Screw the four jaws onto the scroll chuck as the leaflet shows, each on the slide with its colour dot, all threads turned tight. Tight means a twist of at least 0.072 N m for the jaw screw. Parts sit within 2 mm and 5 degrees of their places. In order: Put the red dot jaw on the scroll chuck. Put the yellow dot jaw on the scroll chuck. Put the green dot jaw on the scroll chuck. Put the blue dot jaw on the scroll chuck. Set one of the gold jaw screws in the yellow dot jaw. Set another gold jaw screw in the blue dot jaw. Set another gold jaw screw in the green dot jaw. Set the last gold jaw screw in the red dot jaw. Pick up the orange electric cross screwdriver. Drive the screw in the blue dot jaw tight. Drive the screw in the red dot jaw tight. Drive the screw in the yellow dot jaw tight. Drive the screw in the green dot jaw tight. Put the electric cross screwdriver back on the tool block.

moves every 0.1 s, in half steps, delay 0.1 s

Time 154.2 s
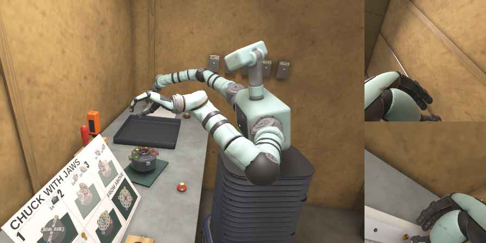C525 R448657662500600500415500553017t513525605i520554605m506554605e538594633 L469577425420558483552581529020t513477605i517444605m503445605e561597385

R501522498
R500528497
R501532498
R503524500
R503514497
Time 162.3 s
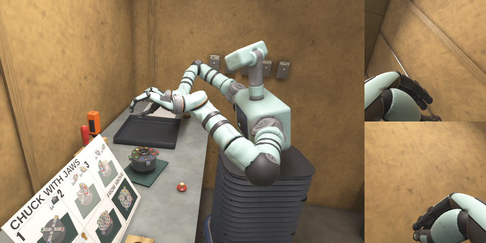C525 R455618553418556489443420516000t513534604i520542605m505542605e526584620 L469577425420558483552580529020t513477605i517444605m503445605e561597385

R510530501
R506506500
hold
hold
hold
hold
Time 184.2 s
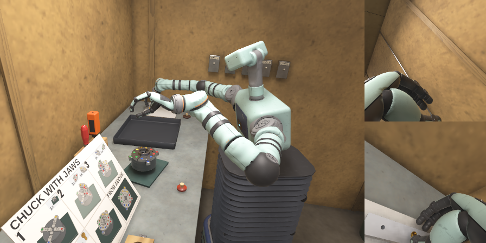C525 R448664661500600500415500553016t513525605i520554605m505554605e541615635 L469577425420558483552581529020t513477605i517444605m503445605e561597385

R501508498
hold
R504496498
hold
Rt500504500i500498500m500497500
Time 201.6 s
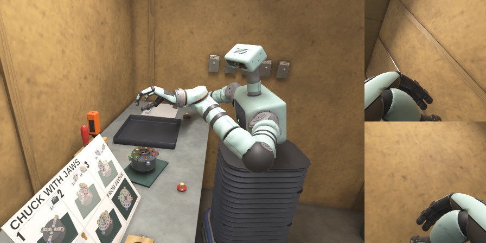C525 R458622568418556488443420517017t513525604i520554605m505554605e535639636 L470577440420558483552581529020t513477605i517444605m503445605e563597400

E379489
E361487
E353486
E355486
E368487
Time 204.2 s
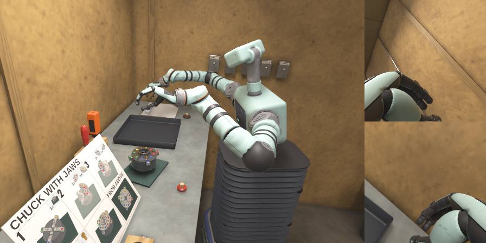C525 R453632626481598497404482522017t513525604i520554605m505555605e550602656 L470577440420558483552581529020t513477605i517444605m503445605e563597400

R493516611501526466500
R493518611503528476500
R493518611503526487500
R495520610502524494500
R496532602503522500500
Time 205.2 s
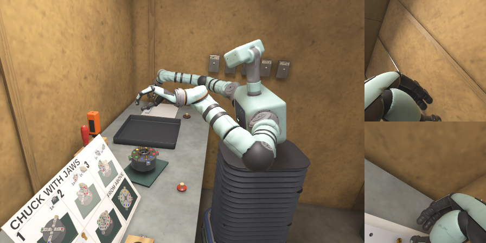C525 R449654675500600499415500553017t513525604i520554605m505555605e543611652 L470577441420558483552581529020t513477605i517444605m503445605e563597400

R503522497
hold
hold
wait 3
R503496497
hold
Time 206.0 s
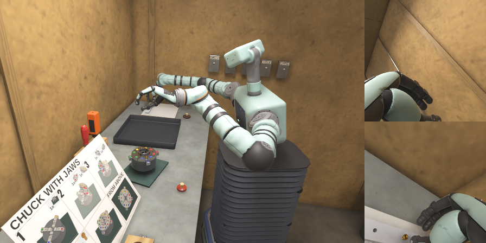C525 R449657674500600500415500553017t513525604i520554605m505555605e543613651 L470577441420558483552581529020t513477605i517444605m503445605e563597400

R503496497
hold
hold
R501508498
R501522498
R503528500
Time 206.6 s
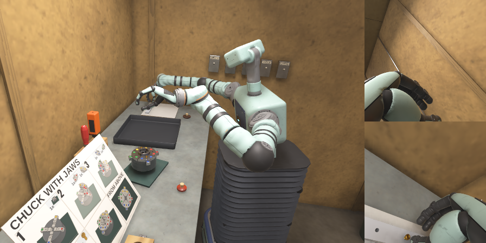C525 R449660674500600500415500553017t513525604i520554605m505555605e543614651 L470577441420558483552581529020t513477605i517444605m503445605e563597400

R503530500
R503524497499500502500
R503514497
hold
R503500500
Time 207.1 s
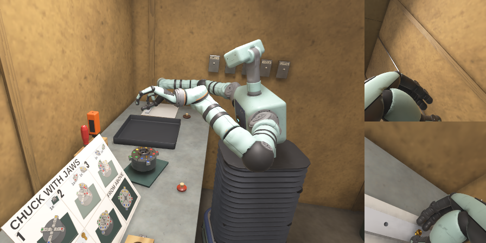C525 R449666674500600499415500553017t513525604i520554605m505555605e543617651 L470577441420558483552581529020t513477605i517444605m503445605e563597400

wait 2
Rt500502500i500498500m500497500
Rt500504500i500496500m500495500
hold
Rt499500500i500496500m500495500
Rt500499500i500496500m500495500
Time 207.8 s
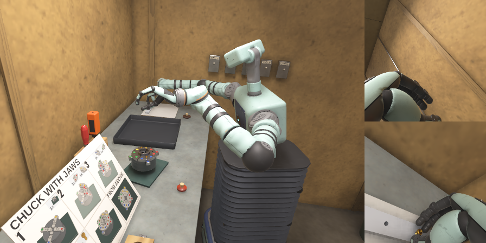C525 R449666674500600500415500553011t513527605i520551605m505550605e543617651 L470577441420558483552581529020t513477605i517444605m503445605e563597400

Ri500496500m500495500
Ri500496500m500495500
Rt500499500i500496500m500495500
Ri500495500
Rt500501500i500497500m500499500
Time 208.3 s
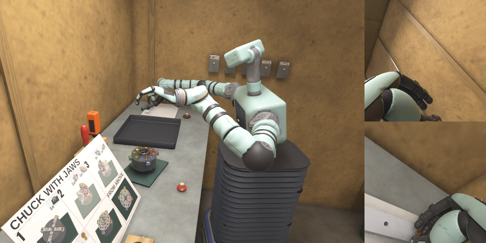C525 R449666674500600500415500553006t513525604i520545605m505543605e543617651 L470577441420558483552581529020t513477605i517444605m503445605e563597400

Rt500503500i500501500
hold
R503496497
hold
hold
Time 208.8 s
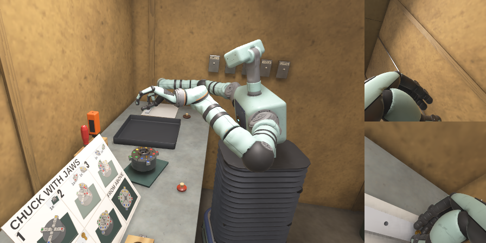C525 R449666674500600500415500553005t513527605i520546605m505543605e543617651 L470577441420558483552581529020t513477605i517444605m503445605e563597400

R501486498
R501472498t500501499
R504454498500498500500t500502499i500498499m500498499
R504440493500494500500i500498500
R501434466500486500500
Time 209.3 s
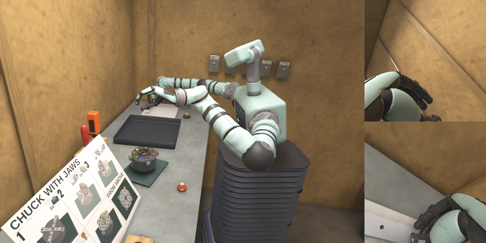C525 R449659674500600500415500552002t513529604i520545605m505542605e543613652 L470577441420558483552581529020t513477605i517444605m503445605e563597400

R500446455500486500500t500503500i500497500
R501472472500492500500t500503501m500500501
R501490493i500498500
Rt500504500
Rt500505500
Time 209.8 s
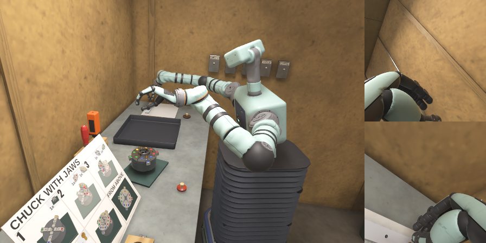C525 R449651667500600500411500546000t513531605i520542605m506542606e544611652 L470577440420558483552581529020t513477605i517444605m503445605e563597400

Rt500502499m500499499
Rt500502499i499499499
hold
hold
Ri500499500
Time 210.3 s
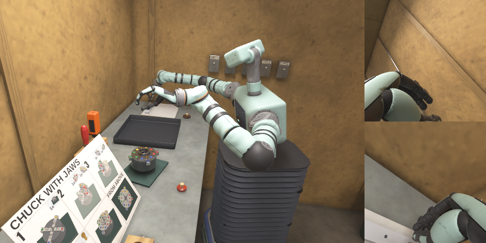C525 R449651668500600500411500546000t513533604i520542605m506542605e544611652 L470577441420558483552581529020t513477605i517444605m503445605e563597400

hold
R503486505500502500500t500501500i501500500m500501500
R504472514500504500500t500496500i500505500m500506500
R506486521500508500500t500492500i501509500m500511500
R508520528502514501500t500491500i500511500m500511500
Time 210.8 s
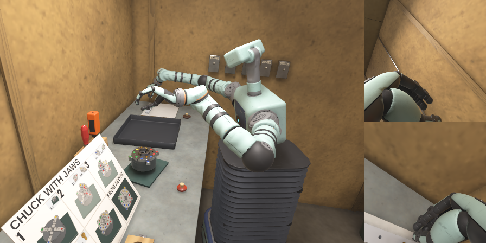C525 R449648671500600499413500549003t513531604i520545605m506546605e544610652 L470577441420558483552581529020t513477605i517444605m503445605e563597400

R506538521502512501500
R503540508
R502528501
hold
R504498498
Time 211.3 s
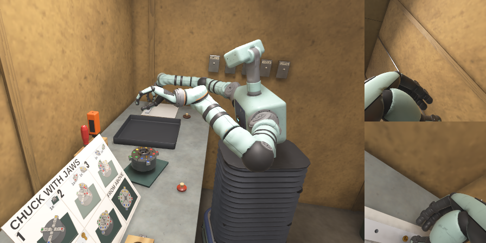C525 R449657674500600500415500553017t513524604i520554605m506554605e543613652 L470577441420558483552581529020t513477605i517444605m503445605e563597400

hold
hold
R503504500
R504516498
R503524497501502498500
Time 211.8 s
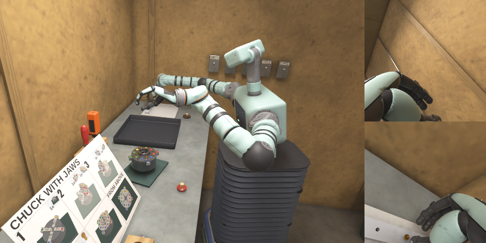C525 R450659674500600500415500553017t513524604i520554605m506554605e544614652 L470577441420558483552581529020t513477605i517444605m503445605e563597400

R503530497
R504528498
R503518500
R503508500
hold
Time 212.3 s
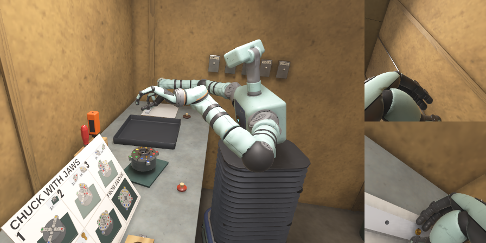C525 R450666674501600501416500554017t513524604i520554605m506554605e543617651 L470577441420558483552581529020t513477605i517444605m503445605e563597400

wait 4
Ri500501500
hold
hold
hold
Rt500502500i500497500m500497500
Rt500504500i500495500m500495500
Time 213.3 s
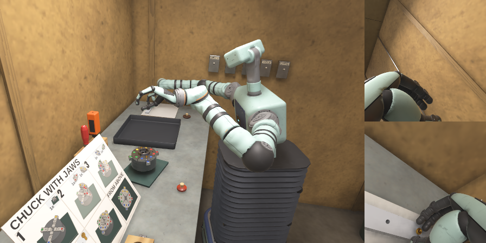C525 R450666674500600501416500554017t513524604i520554605m506554605e543617651 L470577441420558483552581529020t513477605i517444605m503445605e563597400

hold
Rt500504500i499500500m500495500
Rt500503500m500495500
Rt499503500i500503500m500495500
Rt499503500m500495500
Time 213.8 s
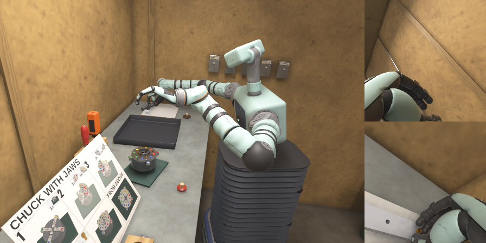C525 R450666674500600501416500554008t513529604i520553605m506546606e543617651 L470577441420558483552581529020t513477605i517444605m503445605e563597400

Rt500504500m499500500
Rt500501500i500499500m500499499
hold
Ri500497500m500498500
Rm500498500
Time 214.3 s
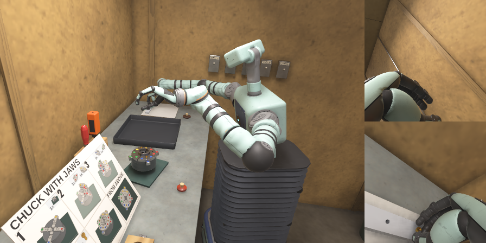C525 R450666674500600501416500554005t513531604i520552605m506545605e543617651 L470577441420558483552581529020t513477605i517444605m503445605e563597400

hold
Rt500501500
hold
R503494497
R501484498i500499500m500498500
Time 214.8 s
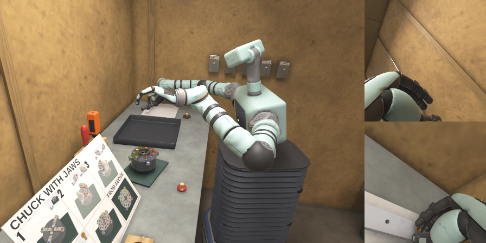C525 R450666674501600501416500554004t513531605i520550605m506544606e543617651 L470577441420558483552581529020t513477605i517444605m503445605e563597400

R501472498t500502500
R503454497500496500500
R502440491500492500500i500499500m500498500
R501438469500488500500t500501499m500498499
R502460470t500501499i500499499
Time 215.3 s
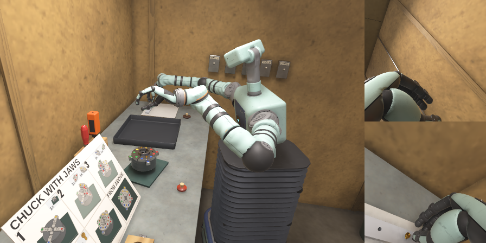C525 R449654671500600501413500549000t513533604i520549605m506542606e544612652 L470577441420558483552581529020t513477605i517444605m503445605e563597400

R502486489500496500500
Rt500501500i500499500
hold
Rt500499501i500502501m500500501
Rt500504500i500496500
hold
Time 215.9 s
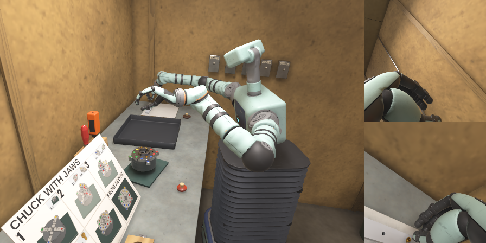C525 R449653669500600501412500547000t513532605i520549605m506542606e544611652 L470577441420558483552581529020t513477605i517444605m503445605e563597400

Ri500495500m500500499
Rt500501500i500498500m499499499
Rt500502500
R503484503500502500500t500500499i500502500m500500499
R501470508500504500500t499495500i500506500m500506500
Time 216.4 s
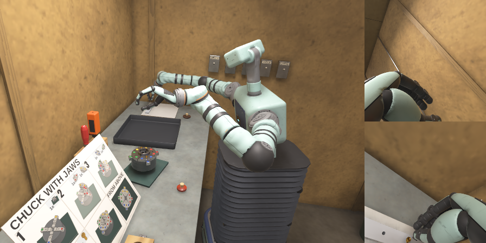C525 R449652669500600501412500548000t513535605i520544605m505542606e544611652 L470577441420558483552581529020t513477605i517444605m503445605e563597400

R500484516500506500500t499491500i500509500m500511500
R500512521499510502500t499490500m500511500
R500530516499508502500t500493500m500507500
R500536506
R503524500
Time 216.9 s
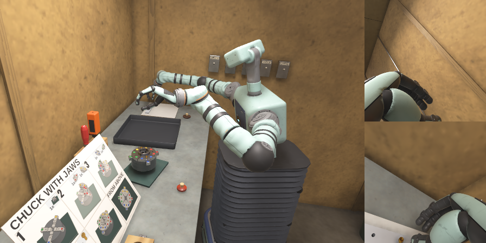C525 R448654674500600499415500553016t512525605i520553605m505554605e542613651 L470577441420558483552581529020t513477605i517444605m503445605e563597400

hold
hold
hold
R503508500502502501500
R502522501
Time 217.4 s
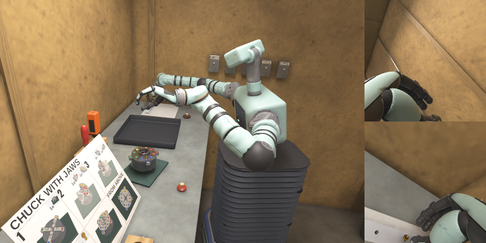C525 R449657674500600500415500553017t513525605i520554605m505554605e543614651 L470577441420558483552581529020t513477605i517444605m503445605e563597400

R501530498
R501530498
R503522500
R504514498
R504506498
